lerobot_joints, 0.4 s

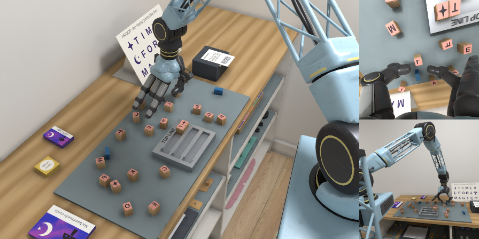R joints 49 56 15 92 -18 35 -91, 629 -446 68, 2 3 -100, 41 91 4, 35, tips 0 -31 158, 30 121 161, 0 28 160, -30 124 157. Torso joints 662. Base. Camera 199 599 996, 26 -69 -67, -94 -35 0
{"j1.pos": 49.4, "j2.pos": 55.8, "j3.pos": 15.1, "j4.pos": 91.7, "j5.pos": -18.1, "j6.pos": 34.9, "j7.pos": -91.3, "grip.pos": 23, "thumb_x.pos": 0.0, "thumb_y.pos": -30.5, "thumb_z.pos": 157.5, "index_x.pos": 30.3, "index_y.pos": 120.5, "index_z.pos": 160.7, "middle_x.pos": 0.0, "middle_y.pos": 27.7, "middle_z.pos": 160.2, "ring_x.pos": -30.3, "ring_y.pos": 124.4, "ring_z.pos": 157.2, "t1.pos": 661.6, "forward.pos": 0.0, "left.pos": 0.0, "turn_left.pos": 0.0}

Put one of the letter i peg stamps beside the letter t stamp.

{"j1.pos": 55.1, "j2.pos": 64.9, "j3.pos": 26.0, "j4.pos": 74.9, "j5.pos": -28.9, "j6.pos": 48.7, "j7.pos": -128.5, "grip.pos": 23, "thumb_x.pos": 0.0, "thumb_y.pos": -30.4, "thumb_z.pos": 157.6, "index_x.pos": 30.3, "index_y.pos": 125.3, "index_z.pos": 156.1, "middle_x.pos": 0.0, "middle_y.pos": 27.8, "middle_z.pos": 160.1, "ring_x.pos": -30.3, "ring_y.pos": 124.9, "ring_z.pos": 157.3, "t1.pos": 661.6, "forward.pos": 0.0, "left.pos": 0.0, "turn_left.pos": 0.0}
